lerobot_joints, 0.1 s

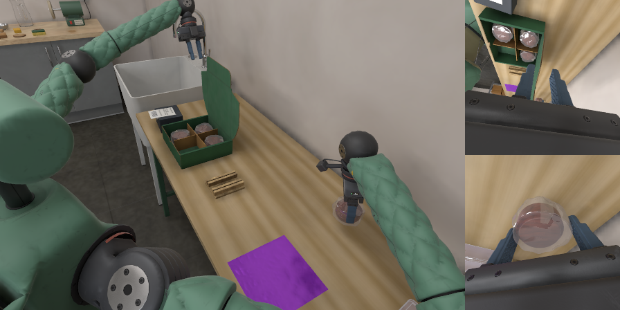R joints 126 90 -111 123 -92 107 -67, 545 -585 109, 2 -18 -98, 99 14 0, 82. L joints 106 25 -83 52 122 -109 -89, 946 159 316, -25 -38 -89, 80 -60 3, 26. Torso joints 451. Base. Camera -87 -479 702, 73 32 -61, 42 -91 3
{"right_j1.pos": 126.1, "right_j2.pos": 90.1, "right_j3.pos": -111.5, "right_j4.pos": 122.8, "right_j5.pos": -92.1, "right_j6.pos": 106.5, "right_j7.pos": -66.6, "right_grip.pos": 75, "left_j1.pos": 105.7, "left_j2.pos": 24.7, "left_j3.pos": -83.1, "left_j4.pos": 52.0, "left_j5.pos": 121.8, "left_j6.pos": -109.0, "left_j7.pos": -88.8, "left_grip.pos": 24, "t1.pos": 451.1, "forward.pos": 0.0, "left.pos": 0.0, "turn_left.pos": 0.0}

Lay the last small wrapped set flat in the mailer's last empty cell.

{"right_j1.pos": 125.4, "right_j2.pos": 85.4, "right_j3.pos": -111.4, "right_j4.pos": 125.1, "right_j5.pos": -88.9, "right_j6.pos": 104.9, "right_j7.pos": -59.8, "right_grip.pos": 69, "left_j1.pos": 105.7, "left_j2.pos": 24.8, "left_j3.pos": -83.1, "left_j4.pos": 52.1, "left_j5.pos": 121.8, "left_j6.pos": -109.0, "left_j7.pos": -88.8, "left_grip.pos": 24, "t1.pos": 450.8, "forward.pos": 0.0, "left.pos": 0.0, "turn_left.pos": 0.0}
